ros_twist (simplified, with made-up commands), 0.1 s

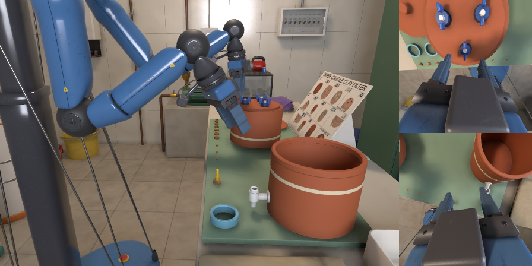R 454 -266 1009, 50 -3 -87, 14 -98 12, 62. L 595 95 1023, 15 1 -99, -53 -85 -9, 62. Base. Camera 216 -897 1223, 20 92 -33, 98 -22 -1

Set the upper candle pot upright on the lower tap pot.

right_twist: {linear: {x: 0.062, y: 0.084, z: -0.042}, angular: {x: -0.29, y: -0.45, z: 0.50}}
right_gripper: {position: 0.062}
left_twist: {linear: {x: -0.091, y: 0.023, z: 0.000}, angular: {x: 0.09, y: -0.58, z: -0.33}}
left_gripper: {position: 0.062}
cmd_vel: {linear: {x: 0.000, y: 0.000}, angular: {z: 0.00}}
